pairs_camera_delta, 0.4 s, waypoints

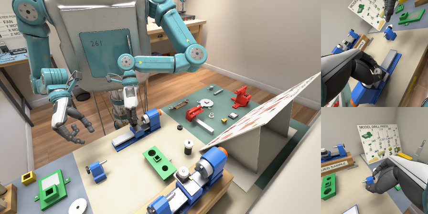R -243 91 489, 65 68 34, -22 60 -77, 20, tips 16 23 125, 15 72 125, 7 44 74. L -116 48 635, 4 79 61, -24 -58 78, 16, tips 16 -32 124, 23 -63 125, 6 -61 125. Base. Camera 503, -3 -80 -61

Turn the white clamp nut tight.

R: position x=+0 y=+0 z=+0 grip=+1 thumb thumb_x=+0 thumb_y=+1 thumb_z=+0 index index_x=+0 index_y=+0 index_z=+0 middle middle_x=+0 middle_y=+0 middle_z=-1 | L: position x=+1 y=-1 z=+1 rotation rx=+1.8 ry=+36.0 rz=+27.5 grip=-15 thumb thumb_x=+0 thumb_y=-13 thumb_z=-4 index index_x=-1 index_y=+7 index_z=-2 middle middle_x=+0 middle_y=+6 middle_z=-2 | base forward=+0 left=+0 turn_left=+0.0
